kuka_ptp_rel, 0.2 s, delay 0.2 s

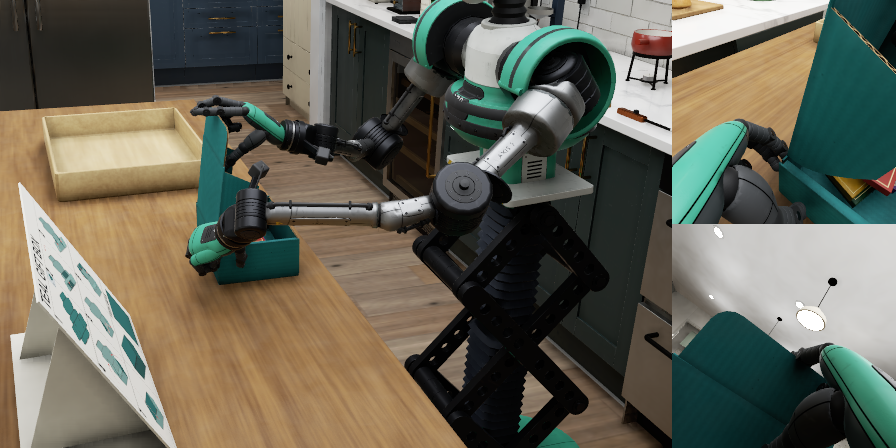R joints 30 18 -46 107 -60 -51 75, 594 -35 1082, 93 -1 -37, 37 0 93, 96, tips 16 -12 123, 24 112 122, 6 107 125, -10 40 66, -21 39 60. L joints 58 25 -45 54 91 -65 -13, 600 96 899, -34 -49 -80, -85 53 4, 42, tips 15 -18 124, 24 -76 125, 6 -75 125, -10 -40 67, -21 -40 59. Torso joints 294. Base. Camera 844 1466 1552, -29 -88 -39, -95 30 2

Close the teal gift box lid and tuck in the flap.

R: PTP_REL {A1 -2.57, A2 1.13, A3 -1.72, A4 0.20, A5 -5.07, A6 -1.55, A7 4.03}
R: SET_index({index_x 0.0, index_y -4.2, index_z 0.9})
L: PTP_REL {A1 -0.24, A2 0.30, A3 0.02, A4 0.69, A5 -0.03, A6 0.09, A7 0.30}
L: GRIP(41.7)
